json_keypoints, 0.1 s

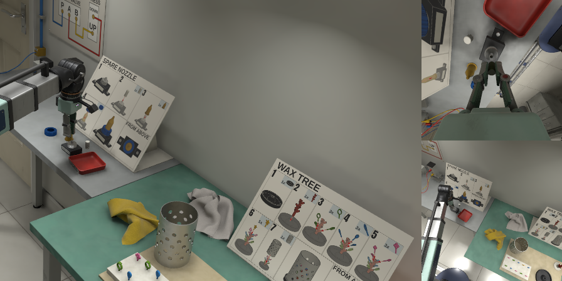R 643 243 79, 0 0 -100, -91 -42 0, 14. Camera -167 -1031 922, 69 55 -47, 68 -71 17
{"arm": {"points": [643.1, 242.8, 199.2, 658.8, 250.3, 79.2, 627.9, 236.1, 79.1]}}

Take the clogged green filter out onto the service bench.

{"arm": {"points": [621.4, 280.7, 182.9, 632.1, 289.3, 62.9, 611.0, 272.9, 62.8]}}
